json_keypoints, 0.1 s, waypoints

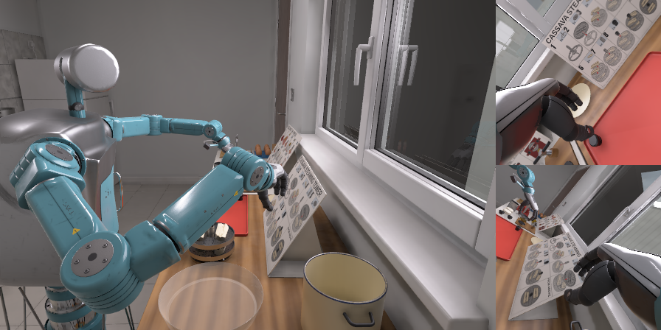R 579 -240 272, 30 31 -90, 63 65 44, 40, tips 15 19 124, 21 74 125, 4 75 125. L 603 323 152, 4 5 -100, -90 44 -2, 46, tips 15 -16 125, 21 -77 126, 4 -77 125. Base. Camera 341 -912 573, 23 93 -29, 97 -24 1
{"right": {"points": [542.7, -277.5, 379.8, 560.2, -259.0, 258.8, 597.6, -220.5, 284.8], "thumb": [15.1, 19.4, 124.0], "index": [21.0, 73.7, 125.1], "middle": [4.4, 74.6, 125.0]}, "left": {"points": [598.3, 317.1, 271.5, 573.9, 338.0, 151.3, 633.1, 308.7, 152.3], "thumb": [15.4, -16.2, 124.5], "index": [20.8, -77.5, 125.6], "middle": [3.7, -77.0, 125.3]}, "base": [0.0, 0.0, 0.000]}

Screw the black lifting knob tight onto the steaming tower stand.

{"right": {"points": [543.1, -277.8, 379.8, 560.4, -259.4, 258.7, 597.7, -220.3, 284.9], "thumb": [15.2, 19.1, 124.1], "index": [21.0, 73.9, 125.1], "middle": [4.4, 75.0, 125.0]}, "left": {"points": [617.3, 356.9, 213.1, 591.7, 375.3, 92.7, 653.8, 352.4, 94.2], "thumb": [15.5, -15.2, 124.5], "index": [21.7, -77.4, 125.5], "middle": [3.7, -77.1, 125.3]}, "base": [0.1, -0.6, 0.000]}
